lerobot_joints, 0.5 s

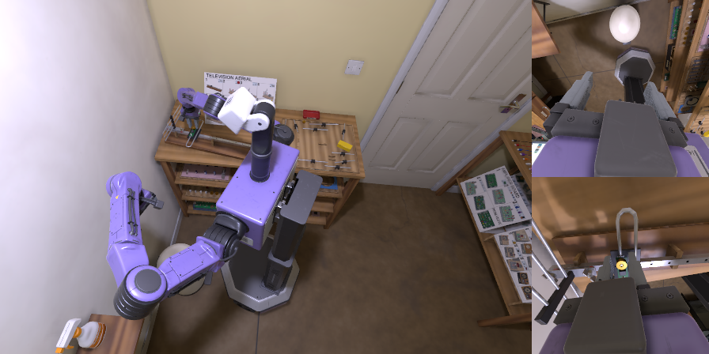R joints 107 -6 -37 59 63 -71 61, 621 -374 105, 0 0 -100, -96 -29 0, 29. L joints 170 53 27 126 -24 -94 73, 379 251 323, 0 0 -100, 0 -100 0, 94. Torso joints 785. Base. Camera -140 479 1233, 18 -53 -83, -91 -41 6
{"right_j1.pos": 106.8, "right_j2.pos": -6.1, "right_j3.pos": -36.6, "right_j4.pos": 59.3, "right_j5.pos": 62.9, "right_j6.pos": -70.7, "right_j7.pos": 60.8, "right_grip.pos": 31, "left_j1.pos": 169.8, "left_j2.pos": 53.1, "left_j3.pos": 27.0, "left_j4.pos": 126.5, "left_j5.pos": -24.1, "left_j6.pos": -94.5, "left_j7.pos": 73.4, "left_grip.pos": 100, "t1.pos": 785.0, "forward.pos": 0.0, "left.pos": 0.0, "turn_left.pos": 0.0}

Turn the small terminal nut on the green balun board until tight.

{"right_j1.pos": 106.9, "right_j2.pos": -4.5, "right_j3.pos": -33.4, "right_j4.pos": 57.5, "right_j5.pos": 58.5, "right_j6.pos": -70.0, "right_j7.pos": 24.7, "right_grip.pos": 31, "left_j1.pos": 169.7, "left_j2.pos": 53.0, "left_j3.pos": 27.0, "left_j4.pos": 126.5, "left_j5.pos": -24.2, "left_j6.pos": -94.4, "left_j7.pos": 73.4, "left_grip.pos": 100, "t1.pos": 785.3, "forward.pos": 0.0, "left.pos": 0.0, "turn_left.pos": 0.0}
